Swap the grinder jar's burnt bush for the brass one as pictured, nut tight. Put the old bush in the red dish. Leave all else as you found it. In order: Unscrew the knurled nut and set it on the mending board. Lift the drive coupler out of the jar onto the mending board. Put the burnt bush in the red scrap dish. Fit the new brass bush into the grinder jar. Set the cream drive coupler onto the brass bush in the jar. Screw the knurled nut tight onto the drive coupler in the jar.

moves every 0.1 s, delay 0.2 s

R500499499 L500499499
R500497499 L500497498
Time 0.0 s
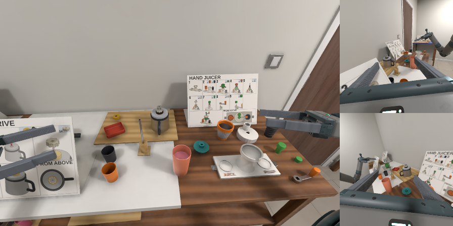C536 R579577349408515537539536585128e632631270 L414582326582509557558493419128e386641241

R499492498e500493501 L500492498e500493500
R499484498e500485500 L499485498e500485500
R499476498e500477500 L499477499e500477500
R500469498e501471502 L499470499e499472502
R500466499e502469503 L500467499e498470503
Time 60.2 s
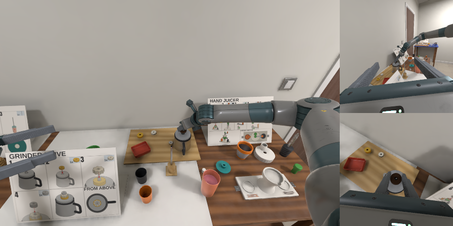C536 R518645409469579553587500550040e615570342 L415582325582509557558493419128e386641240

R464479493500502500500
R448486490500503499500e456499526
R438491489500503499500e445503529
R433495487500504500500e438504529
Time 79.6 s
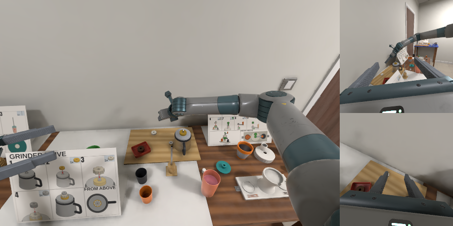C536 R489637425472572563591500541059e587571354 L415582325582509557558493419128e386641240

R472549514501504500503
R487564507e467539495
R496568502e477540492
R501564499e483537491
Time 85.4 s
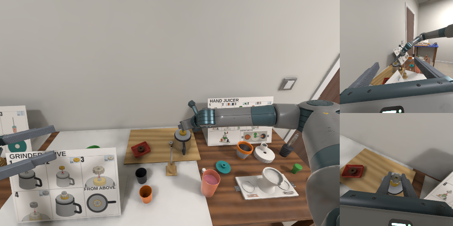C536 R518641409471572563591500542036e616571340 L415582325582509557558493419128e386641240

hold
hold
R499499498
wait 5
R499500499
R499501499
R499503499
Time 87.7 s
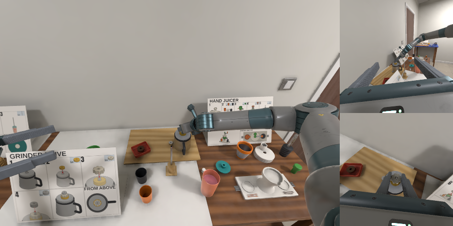C536 R518646410471571564591500542036e615573341 L414582325582509557558493419128e386641241

R499494500500500500500
hold
hold
hold
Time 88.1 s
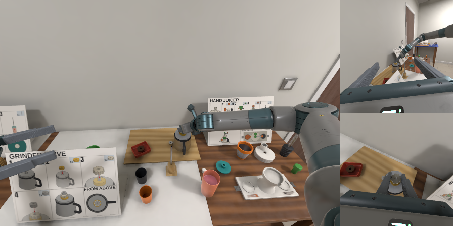C536 R518646409471572563591500542036e615574340 L415582325582509557558493419128e386641240

R499499499
hold
R499500500
R498500499500496500500
R498500498500492500500
hold
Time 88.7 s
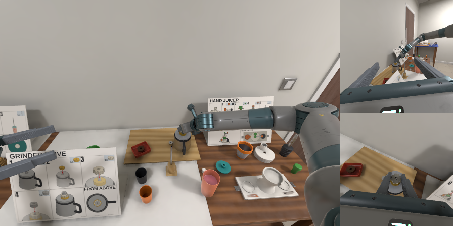C536 R518646409471572563591500542036e615573341 L414582325582509557558493419128e386641241

R499500497
R501500498500502500500
R502500498500507500500
R502500500499511500500
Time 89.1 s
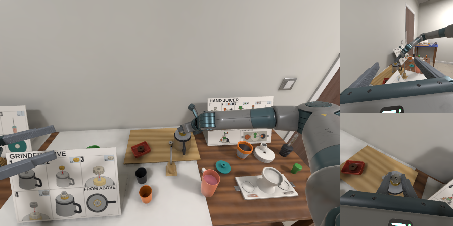C536 R517646409467572561588500548036e616573340 L414582325582509557558493419128e386641241

R501500501499512500500
R500499501499509500500
R499498501
R497498499501498500500
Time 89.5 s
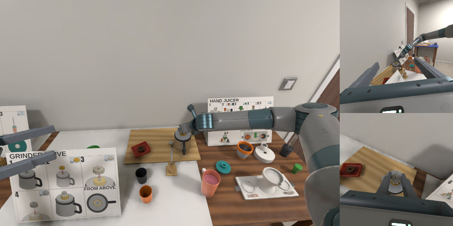C536 R518646409472572564591500541036e615574341 L415582325582509557558493419128e386641240

R497499498501493501500
R498499498501493501500
R500500498e503495499
R500501498500498500500e500496501
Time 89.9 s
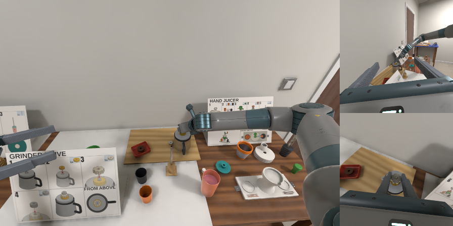C536 R518646409474572564592500538036e614575342 L415582325582509557558493419128e386641240

R500503499
R499505499
R499507499
hold
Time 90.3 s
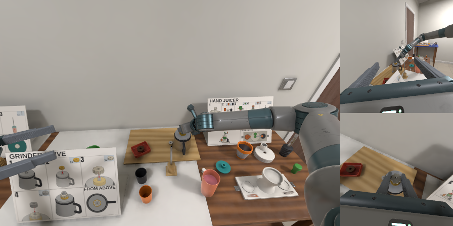C536 R518647409471572563591500542036e615573341 L414582325582509557558493419128e386641240

hold
hold
R499501498500500500514
hold
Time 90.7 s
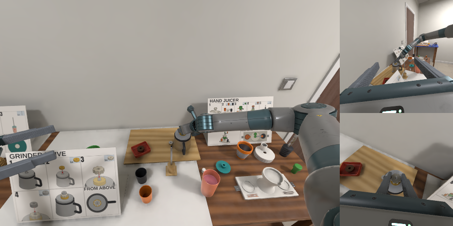C536 R518648409471572563591500542036e615574341 L414582325582509557558493419128e386641241

R500500499
hold
R501493499
R500484499
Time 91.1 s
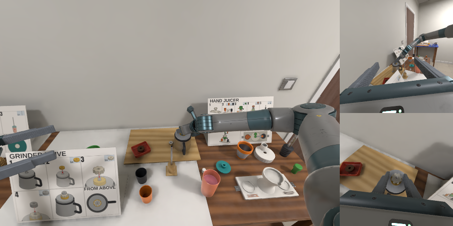C536 R518649409471572563591500542050e615575341 L415582325582509557558493419128e386641240

R498476499499498499500
R493474499497493496500
R487478499495489492500
R481485500493485490500
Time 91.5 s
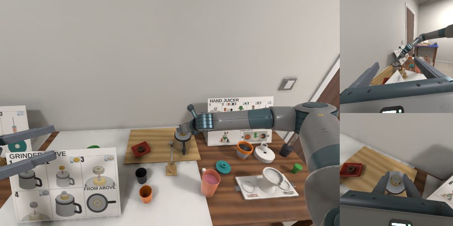C536 R518645409471572563591500542050e615573341 L415582325582509557558493419128e386641240

R477492500492483488500
R474496501491481488500e467478521
R474498500491481488500e464479521
R474499500491481488500e463480520
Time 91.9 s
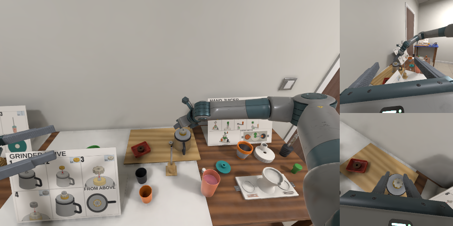C536 R513640409470579554583495555050e611566345 L415582325582509557558493419128e386641241

R475501500491481488500
R477503500491481487500
R479506500491481487500
R481509499491481488500
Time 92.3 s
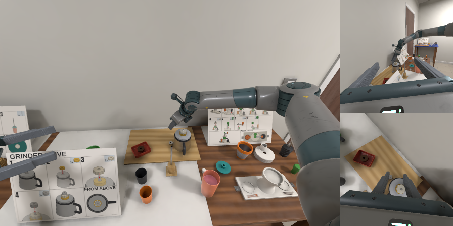C536 R504641410471588539568490572050e600560351 L415582325582509557558493419128e386642240

R484514498491481488500
R488519498491481488500
R492525497492480488500
R498532497492481488500
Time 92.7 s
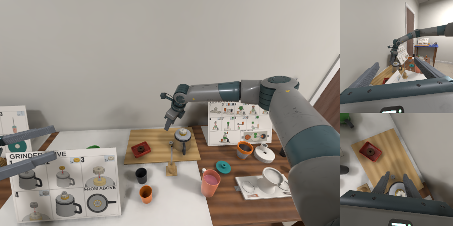C536 R498644410478594524550490586050e587558356 L415582325582509557558493419128e386642240

R503540496492481488500
R508546495491481487500
R510548495492482488500
R510545496493485490500
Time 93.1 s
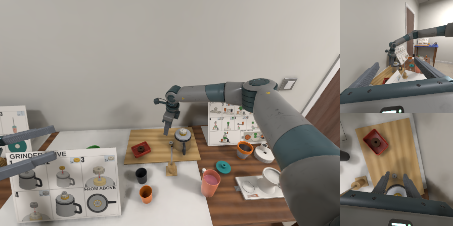C536 R496653409487599511529493596050e575563358 L415582325582509557558493419128e386642240

R508537497496489493500
R506525497498494496500
R504514498499497498500
hold
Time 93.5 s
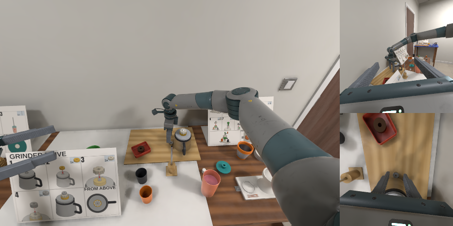C536 R499669408498600501510499599050e564571359 L415582325582509557558493419128e387641240

R501502499
R501500499
hold
hold
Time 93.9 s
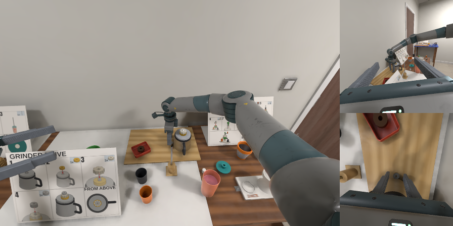C536 R500672408500600500508500600050e562573358 L415582325582509557558493419128e386642240

hold
hold
hold
R502499499
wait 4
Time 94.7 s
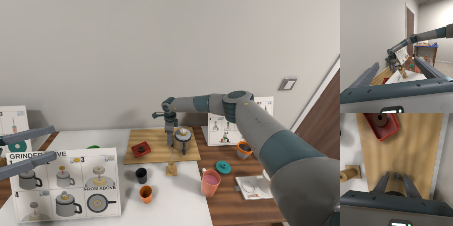C536 R500672408500600500508500600050e563573358 L415582325582509557558493419128e387642240

R502502499500500500496
R504506499500500500492
R505510499
R505511499500500500496
R504511499
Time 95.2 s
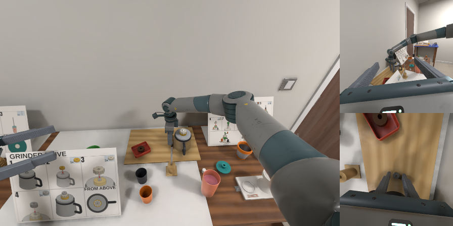C536 R500673408500600500508500600042e563574358 L415582325582509557558493419128e387642240

R502509499
R501507499
R501504499
hold
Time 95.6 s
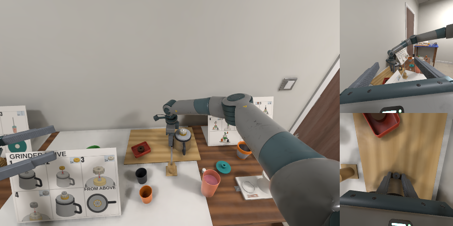C536 R502677408500600499508501600038e563576358 L415582325582509557558493419128e386642240

hold
R501499499501500500462
hold
R501499499
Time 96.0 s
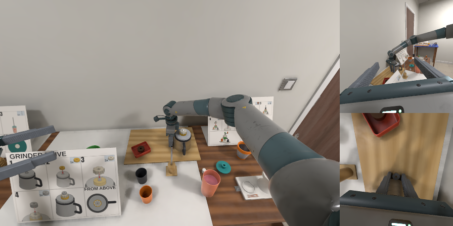C536 R502678408500600500508500600038e562577358 L415582325582509557558493419128e387642240

hold
R501497499
R500488499
R499475499e498485504
